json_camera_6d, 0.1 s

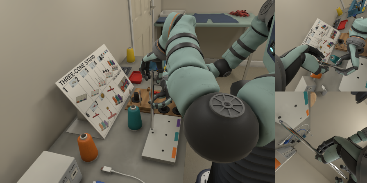R 56 45 674, -84 39 -39, 54 46 -71, 6, tips 12 29 104, 21 48 105, 6 48 106. L 51 -44 613, 6 83 55, 74 33 -59, 28, tips 12 -19 104, 20 -59 105, 5 -60 105. Base. Camera 587, -7 -83 -55
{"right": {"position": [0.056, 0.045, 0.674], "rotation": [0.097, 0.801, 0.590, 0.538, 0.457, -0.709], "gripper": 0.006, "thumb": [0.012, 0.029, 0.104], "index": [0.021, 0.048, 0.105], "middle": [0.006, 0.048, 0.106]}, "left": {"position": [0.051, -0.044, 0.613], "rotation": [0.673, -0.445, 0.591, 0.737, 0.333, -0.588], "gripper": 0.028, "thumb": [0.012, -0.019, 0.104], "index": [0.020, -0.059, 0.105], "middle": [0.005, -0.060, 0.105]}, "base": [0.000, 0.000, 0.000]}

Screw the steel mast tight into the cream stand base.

{"right": {"position": [0.056, 0.045, 0.674], "rotation": [0.098, 0.802, 0.590, 0.537, 0.456, -0.709], "gripper": 0.000, "thumb": [0.013, 0.044, 0.098], "index": [0.019, 0.041, 0.103], "middle": [0.005, 0.039, 0.102]}, "left": {"position": [0.051, -0.044, 0.612], "rotation": [0.673, -0.445, 0.591, 0.737, 0.335, -0.588], "gripper": 0.018, "thumb": [0.013, -0.026, 0.105], "index": [0.018, -0.055, 0.105], "middle": [0.003, -0.056, 0.106]}, "base": [0.000, 0.000, 0.000]}
